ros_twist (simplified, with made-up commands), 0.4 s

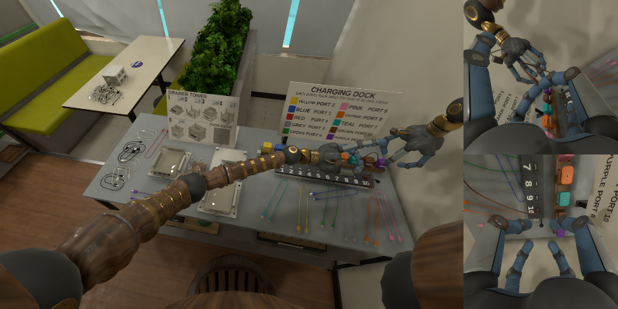R 566 -711 228, 7 4 -100, 53 -84 0, 55, tips 0 -38 179, 38 0 179, 0 37 179, -37 0 179. L 517 -526 275, -10 -100 0, -100 10 0, 0, tips 0 7 161, 116 0 177, 0 -9 162, -116 0 177. Base. Head 0 54. Camera 109 -6 885, 59 0 -81, 0 -100 0

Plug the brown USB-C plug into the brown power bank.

right_twist: {linear: {x: 0.007, y: 0.009, z: 0.242}, angular: {x: 0.06, y: 0.10, z: 0.00}}
right_gripper: {position: 0.056}
right_thumb: {thumb_x: 0.000, thumb_y: 0.000, thumb_z: 0.000}
right_index: {index_x: 0.000, index_y: 0.000, index_z: 0.000}
right_middle: {middle_x: 0.000, middle_y: 0.000, middle_z: 0.000}
right_ring: {ring_x: 0.000, ring_y: 0.000, ring_z: 0.000}
left_twist: {linear: {x: 0.108, y: -0.020, z: -0.032}, angular: {x: 0.00, y: 0.00, z: 0.00}}
left_gripper: {position: 0.000}
left_thumb: {thumb_x: 0.000, thumb_y: 0.000, thumb_z: 0.000}
left_index: {index_x: 0.000, index_y: 0.000, index_z: 0.000}
left_middle: {middle_x: 0.000, middle_y: 0.000, middle_z: 0.000}
left_ring: {ring_x: 0.000, ring_y: 0.000, ring_z: 0.000}
cmd_vel: {linear: {x: 0.000, y: 0.000}, angular: {z: 0.000}}
head: {pan: 0.00, tilt: 0.00}
